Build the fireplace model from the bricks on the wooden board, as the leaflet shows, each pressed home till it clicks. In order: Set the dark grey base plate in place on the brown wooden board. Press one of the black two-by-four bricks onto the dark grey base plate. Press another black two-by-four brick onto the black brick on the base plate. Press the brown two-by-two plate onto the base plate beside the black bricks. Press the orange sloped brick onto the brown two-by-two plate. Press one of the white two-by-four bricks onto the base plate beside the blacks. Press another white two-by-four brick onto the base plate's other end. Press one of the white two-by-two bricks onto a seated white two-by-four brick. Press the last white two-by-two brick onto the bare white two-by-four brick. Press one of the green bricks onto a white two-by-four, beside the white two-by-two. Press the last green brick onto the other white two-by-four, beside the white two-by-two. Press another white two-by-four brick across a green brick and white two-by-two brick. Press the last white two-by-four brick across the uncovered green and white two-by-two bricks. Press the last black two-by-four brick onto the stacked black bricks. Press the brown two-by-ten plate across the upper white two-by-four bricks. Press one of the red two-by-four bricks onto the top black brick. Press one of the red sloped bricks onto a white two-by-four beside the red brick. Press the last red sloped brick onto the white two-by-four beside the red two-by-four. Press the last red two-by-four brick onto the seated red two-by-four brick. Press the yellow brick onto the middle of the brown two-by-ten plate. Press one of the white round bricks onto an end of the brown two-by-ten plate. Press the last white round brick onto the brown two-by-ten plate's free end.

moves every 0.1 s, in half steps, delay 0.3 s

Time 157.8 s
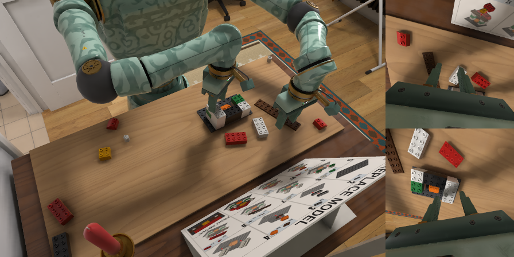C556 R519649373500600500439500421046e452600347 L569654360499600500413499451039e584615429

R499500503500600500500
R498500501500600500500
R500500500500598500500e501506502
R501500502500598500500e500496500 L497498503500502500507
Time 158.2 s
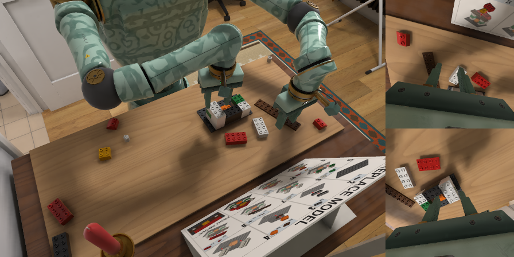C556 R519649373500600500401500486046e453606348 L569654360499600500413499451039e584615429

R499498503501600502500e500498500 L480494509500512500500
R492496496501596502500e495498498 L462496517500522500500
R471482472500572500500 L448510522500528500500
R446468447500550500500 L443528524501530502500
